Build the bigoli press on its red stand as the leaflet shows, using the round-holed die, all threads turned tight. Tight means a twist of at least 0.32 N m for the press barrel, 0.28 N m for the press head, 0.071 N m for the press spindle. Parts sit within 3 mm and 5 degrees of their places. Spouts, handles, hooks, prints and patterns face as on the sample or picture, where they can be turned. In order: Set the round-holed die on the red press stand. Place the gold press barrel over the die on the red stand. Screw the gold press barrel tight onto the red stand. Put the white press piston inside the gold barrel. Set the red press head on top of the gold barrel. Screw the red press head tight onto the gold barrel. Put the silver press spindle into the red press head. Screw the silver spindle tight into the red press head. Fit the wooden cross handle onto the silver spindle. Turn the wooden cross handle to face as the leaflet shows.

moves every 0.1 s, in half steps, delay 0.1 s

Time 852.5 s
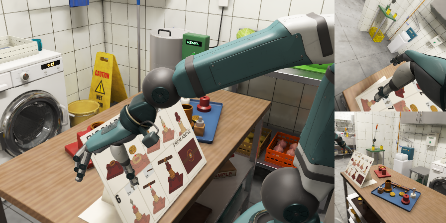C526 R470608386500600499401500512096t515488623i521606624m504606625e583528378

hold
R500496500
R500488500e500488500
R500478500e500476500
R500468500e500464500
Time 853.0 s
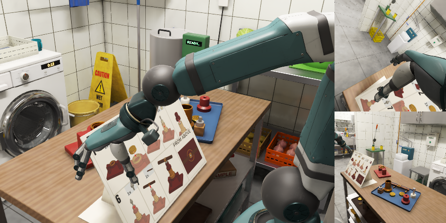C526 R470606386500600499401500512096t515488623i521606624m504606625e583527378

R500458500e500460500
R500448500e503458499
R502450501e503458499
R500452500e502458501
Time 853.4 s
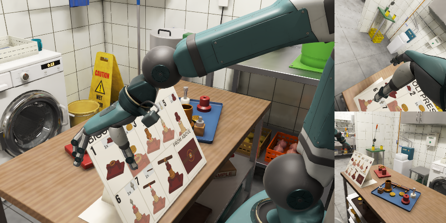C526 R470596386500600499401500512096t515488623i521606624m504606625e584519378

R500456500e500458500
R500458500e500458500
R500460500e500458500
R500458500e500458500
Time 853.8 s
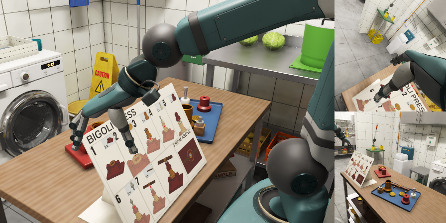C526 R471587386500600499401500512096t515488623i521606624m504606625e584510378

R500460500e500458500
R500458500e500458500
R500458500e500458500
R500458500e500458500
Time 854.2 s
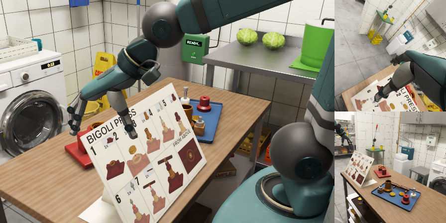C526 R470578386500600499401500512096t515488623i521606624m504606625e584501378

R500458500e500458500
R500460500e500458500
R500460500e500458500
R500460500e500458500
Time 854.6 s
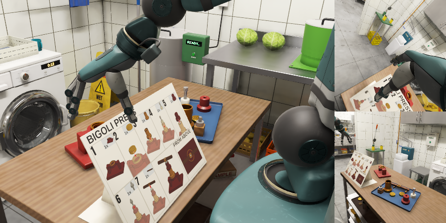C526 R470569386500600499401500512096t515488623i521606624m504606625e584493378

R500460500e500458500
R500458500e500458500
R499462502e498458499
R499472502e496458501
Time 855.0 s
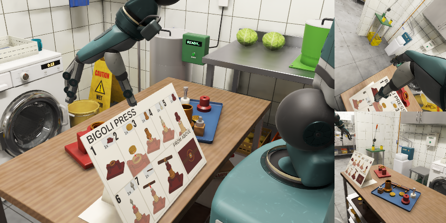C526 R470561386500600499401500512096t515488623i521606624m504606625e584484378

R500484500e497472501
hold
hold
hold
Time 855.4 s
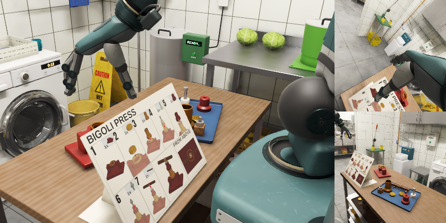C526 R470558386500600499401500512096t515488623i521606624m504606625e583478378

B500500497
B499500491
B497500482
B496500473
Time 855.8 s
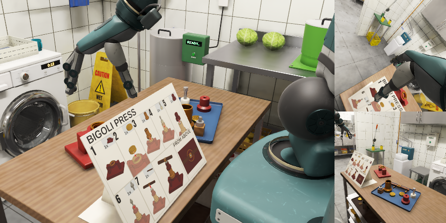C526 R471558388500600499401500514096t515488623i521606624m504606625e583478378

R502500501 B495500465
R501500502 B494500458
B492500452
B491500445
